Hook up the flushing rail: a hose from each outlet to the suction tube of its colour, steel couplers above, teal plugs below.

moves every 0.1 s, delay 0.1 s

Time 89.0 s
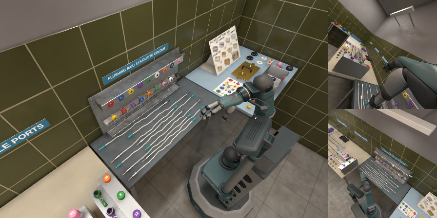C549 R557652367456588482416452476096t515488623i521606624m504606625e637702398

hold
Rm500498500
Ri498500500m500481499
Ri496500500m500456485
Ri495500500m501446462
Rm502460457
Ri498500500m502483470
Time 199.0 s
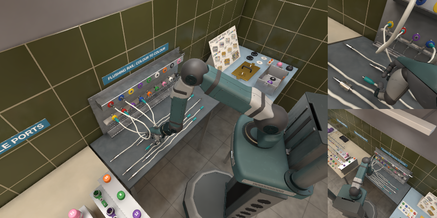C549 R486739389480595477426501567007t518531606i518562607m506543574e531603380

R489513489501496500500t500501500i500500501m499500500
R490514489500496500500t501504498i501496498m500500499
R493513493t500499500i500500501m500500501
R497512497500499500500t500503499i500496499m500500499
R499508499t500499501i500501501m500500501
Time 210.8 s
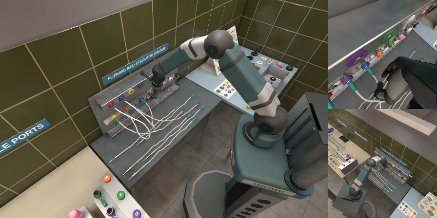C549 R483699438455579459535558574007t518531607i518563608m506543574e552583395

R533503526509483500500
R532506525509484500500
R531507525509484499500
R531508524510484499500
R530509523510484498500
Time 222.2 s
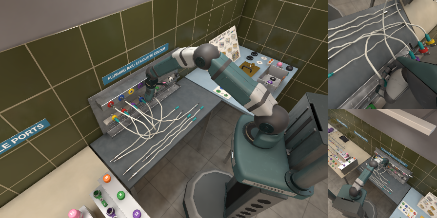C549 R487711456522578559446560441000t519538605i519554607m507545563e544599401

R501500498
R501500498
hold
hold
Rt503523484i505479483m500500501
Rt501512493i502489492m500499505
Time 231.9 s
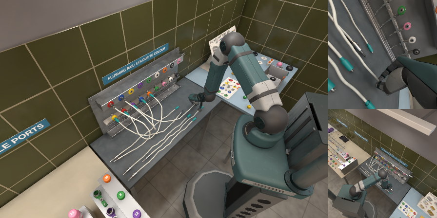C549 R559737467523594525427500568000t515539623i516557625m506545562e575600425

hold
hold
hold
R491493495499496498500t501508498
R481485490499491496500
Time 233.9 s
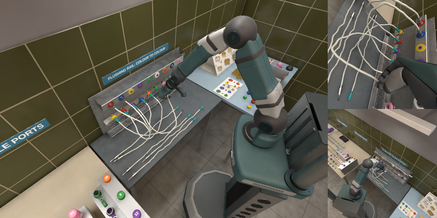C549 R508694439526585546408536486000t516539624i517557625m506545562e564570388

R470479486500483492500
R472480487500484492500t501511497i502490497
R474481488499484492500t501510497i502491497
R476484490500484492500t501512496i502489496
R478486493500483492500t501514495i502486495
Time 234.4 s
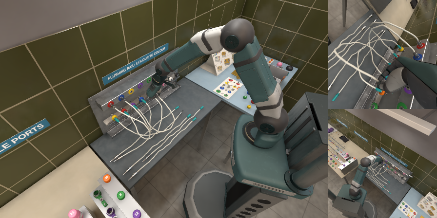C549 R493683433523582553423549459000t516539624i517557625m506545562e560570383

R482490496499483491500t501516494i502484494
R485493500499485492500t502518493i503483493
R488496503499489494500t502520492i503481492
R490498506500493497500
R495500505500497499500t501514495i502486495
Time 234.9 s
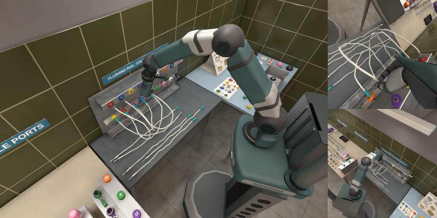C549 R485679432520579558443557441000t515539624i516556625m506545562e554574383

Rt501509497i502492497
hold
hold
R498499502500501501500i501491497
R496499504500503502500
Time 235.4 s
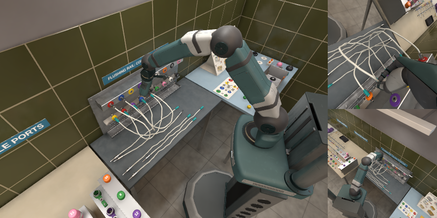C549 R484679433519579558444557441000t516539624i517557625m506545562e553575384

R496499505500503502500
R497499504500502502500
R497499503500501501500
R497500503
R496500503
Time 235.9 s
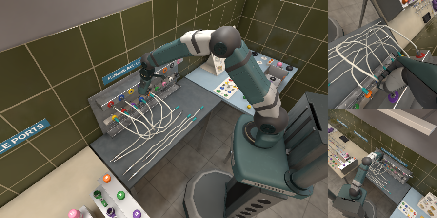C549 R482678436520579558440556443000t515539624i516557625m506545562e553576385

R496500504
hold
hold
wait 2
R499499500
hold
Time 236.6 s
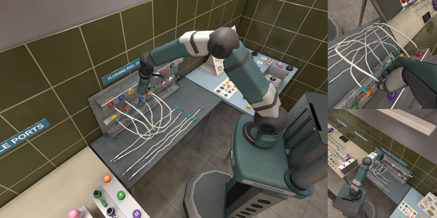C549 R481679437520579558440556443000t515539624i516557625m506545562e552577385

R499498499
R499497498
R498496498
R497497499
R496498502502498503500
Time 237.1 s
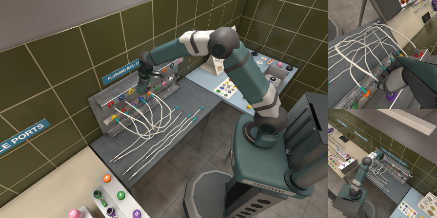C549 R480677436520579558440556443000t515539624i516557625m506545562e552577385

R495499505504496505500
R494499507503497504500
R492499509502498503500t501510497i502490497
R489500511t501512496i502488496
R489501511501500501500t501515495i502486495
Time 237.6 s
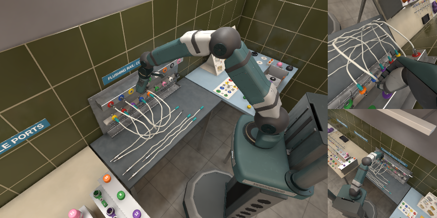C549 R478677438513577562440556443000t516539624i517557625m506545562e552577385

R488499513t500517494i501484494
R487500515t500519493i502482493
R489501513t500521491i503480491
hold
hold
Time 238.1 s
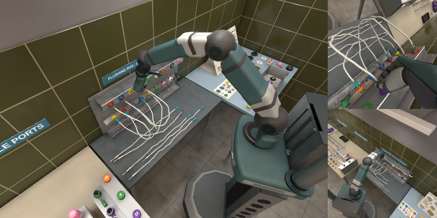C549 R474677441513577562440556443000t519539624i518556625m506545562e550580387

hold
hold
R498501505
R501501502
R503501500
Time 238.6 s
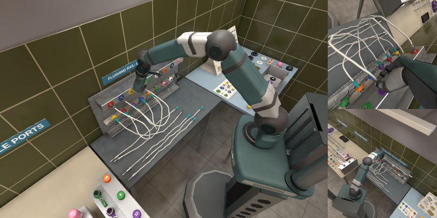C549 R474677441513577562439556443000t521539624i521556626m506545562e550580387

R504501499500500500500
R504501499
hold
R503501499
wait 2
Rt497514494i499485493m500500503
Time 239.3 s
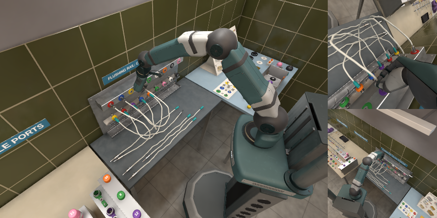C549 R475677440512577563439556443000t520539624i520556625m506545562e551578386

R503501500t496502498i498496497m500499506
Rt496494500i497505500m500499510
Rt497492501i498506501m500499508
Rt498492501i498506501
R500500500t499496500i499503500m500500502
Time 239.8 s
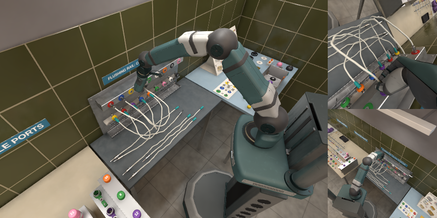C549 R476677440513577562439556443004t516533624i516561626m506543573e551578386

Rt500499500i499500500
R500499499
R500493494500499500500
R500488489
R501485486500500501500
R503484487500502502500
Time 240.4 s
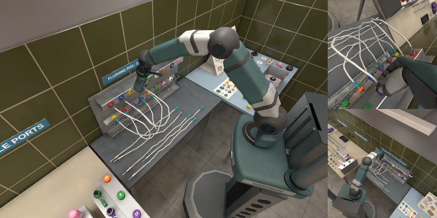C549 R475674438512577562440556443007t515531625i515562626m506543574e552576384

R511486491499507504500
R520490495499512506500
R527496499498515507500
R529501503498517507500
R530507505498517508500
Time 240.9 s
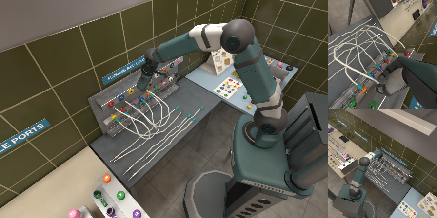C549 R483669434515579559427549452007t515531625i515562626m506543574e560568380

R530512507499517508500
R530516507499516507500
R530519508498516507500
R529524508498517507500
R529527509498517508500
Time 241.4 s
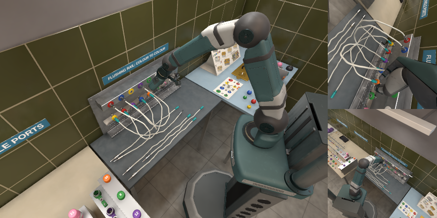C549 R499675437520583552410537476007t515531625i515562626m506543574e568564380

R528531509498516508500
R527533509498516508500
R526536509498516508500
R525539508498516508500
R523541507498516508500
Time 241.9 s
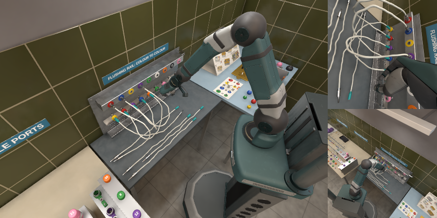C549 R513692441522588542403523505007t515531625i515562626m506543574e568566387

R522543508498516508500
R521545507498516508500
R520547507497516509500
R518547506498516509500
R516546505498514509500
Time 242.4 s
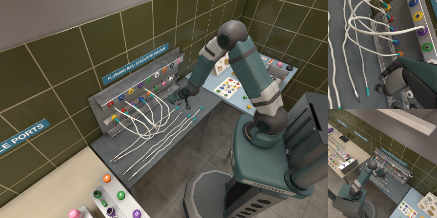C549 R524716444520593531406509533007t515531625i515562626m506543574e562579401

R513537504498511507500
R509526503499508505500
R505514502500504503500
hold
R500500500500500500500
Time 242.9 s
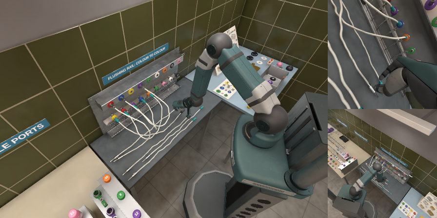C549 R530733446514596525413500549007t515531625i515562626m506543574e558594411

hold
hold
R500510500
R500521501
R500525501
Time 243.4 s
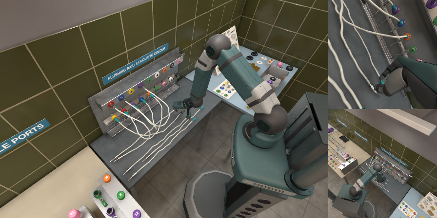C549 R530736445514596525413500549007t515531625i515562626m506543574e557596412

R500522501
R500518500
R500515499
R500509499
Ri500501500
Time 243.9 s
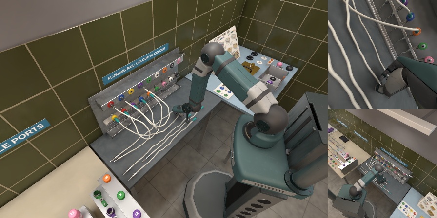C549 R530745446514596525413500549007t515531624i515562626m506543574e554606416

hold
hold
R500503500t501505500i501495500
hold
Rt501506500i501494500
R501503499t500505500i501493500
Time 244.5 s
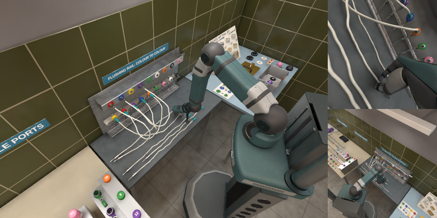C549 R529745446514596526413499549002t515534625i516560626m506543574e554606416

Rt500505500i501493500
Rt500505500i501492499
Rt500504499i501491498
R501502499t501513495i503482494m500500498
R501499500t502521492i505475490m500500497
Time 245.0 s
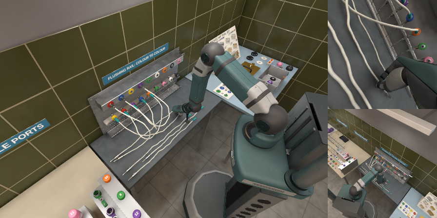C549 R529745446514596526413499549000t515538625i516556627m506543574e554606416

R501494500t502524491i505473489m500500497
R500486500t502521492i504477490m500500497
R500479500t501514495i503483494m500500497
R500479500t500512496i502485495m500500497
R500483500t500512496m500500497
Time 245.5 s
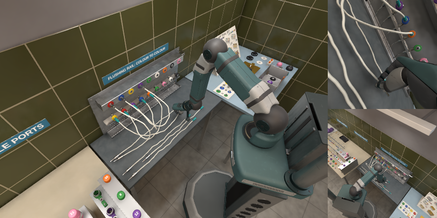C549 R530739446514596525413500549000t516539625i516556627m507544569e556601414

R500490500m500500497
Rm500500497
hold
Rm500501498
hold
R500498499
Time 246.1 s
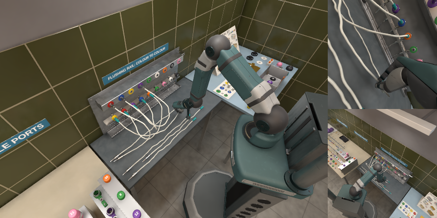C549 R530735446514596525413500549000t515538625i516555626m507544564e557596412

R500488492500496498500
R500476484501492495500
R500464475502487493500
R499457469502484492500t501514496i503484495m500501499
R497454467502483492500
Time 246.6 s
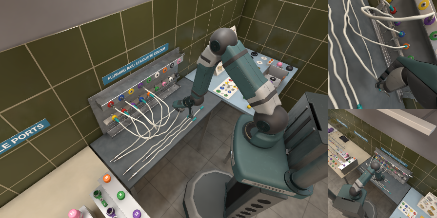C549 R530724438517594530407506537000t515538625i516555626m507545563e559587406

R495454466502482492500t501516495i503482494
R492454466502482492500t501518493i503480492
R488455466501482492500t501520492i503478491
R484457467501482493500t502522491i505476490
R480459468501482493500t502524490i505474488
